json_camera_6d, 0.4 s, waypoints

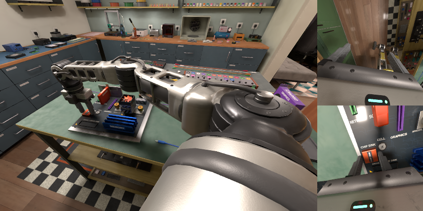R -350 26 569, 0 77 64, 98 12 -15, 46. L -499 223 -79, 0 77 64, 57 -53 63, 110. Base. Head -55 40. Camera 438, 0 -77 -64
{"right": {"position": [-0.350, 0.026, 0.569], "rotation": [0.191, -0.631, 0.752, 0.982, 0.123, -0.146], "gripper": 0.046}, "left": {"position": [-0.499, 0.223, -0.079], "rotation": [-0.819, -0.369, 0.440, 0.574, -0.526, 0.628], "gripper": 0.110}, "base": [0.000, 0.000, 0.000], "head": [-0.958, 0.697]}

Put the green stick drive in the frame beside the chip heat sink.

{"right": {"position": [-0.325, -0.008, 0.552], "rotation": [0.063, -0.642, 0.764, 0.998, 0.041, -0.048], "gripper": 0.031}, "left": {"position": [-0.499, 0.224, -0.079], "rotation": [-0.819, -0.368, 0.440, 0.574, -0.526, 0.628], "gripper": 0.110}, "base": [0.000, 0.000, 0.000], "head": [-0.958, 0.697]}
